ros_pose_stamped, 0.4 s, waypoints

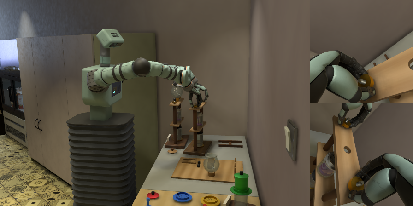R 580 -43 302, 0 0 -100, 79 61 0, 22, tips 11 21 104, 18 57 105, 3 56 105. L 607 124 300, 0 0 -100, -98 -20 1, 22, tips 14 -20 104, 18 -55 105, 4 -55 104. Base. Camera 736 -1928 697, -20 96 -20, 98 20 -3
right_pose: {position: {x: 0.5801, y: -0.0429, z: 0.3018}, orientation: {x: -0.439, y: -0.898, z: 0.000, w: 0.001}}
right_gripper: {position: 0.0223}
right_thumb: {thumb_x: 0.0114, thumb_y: 0.0213, thumb_z: 0.1043}
right_index: {index_x: 0.0181, index_y: 0.0567, index_z: 0.1053}
right_middle: {middle_x: 0.0033, middle_y: 0.0557, middle_z: 0.1046}
left_pose: {position: {x: 0.6073, y: 0.1243, z: 0.2998}, orientation: {x: 0.773, y: -0.634, z: -0.001, w: 0.003}}
left_gripper: {position: 0.0225}
left_thumb: {thumb_x: 0.0141, thumb_y: -0.0202, thumb_z: 0.1044}
left_index: {index_x: 0.0183, index_y: -0.0551, index_z: 0.1047}
left_middle: {middle_x: 0.0039, middle_y: -0.0554, middle_z: 0.1044}
base: {forward: 0.0000, left: 0.0000, turn_left: 0.000}

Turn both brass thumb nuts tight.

right_pose: {position: {x: 0.5796, y: -0.0424, z: 0.3022}, orientation: {x: -0.220, y: -0.975, z: 0.001, w: 0.002}}
right_gripper: {position: 0.0284}
right_thumb: {thumb_x: 0.0114, thumb_y: 0.0179, thumb_z: 0.1045}
right_index: {index_x: 0.0183, index_y: 0.0594, index_z: 0.1054}
right_middle: {middle_x: 0.0032, middle_y: 0.0599, middle_z: 0.1048}
left_pose: {position: {x: 0.6082, y: 0.1264, z: 0.3001}, orientation: {x: 0.858, y: -0.514, z: -0.004, w: 0.001}}
left_gripper: {position: 0.0283}
left_thumb: {thumb_x: 0.0142, thumb_y: -0.0173, thumb_z: 0.1046}
left_index: {index_x: 0.0184, index_y: -0.0586, index_z: 0.1051}
left_middle: {middle_x: 0.0039, middle_y: -0.0592, middle_z: 0.1044}
base: {forward: 0.0001, left: 0.0001, turn_left: 0.000}
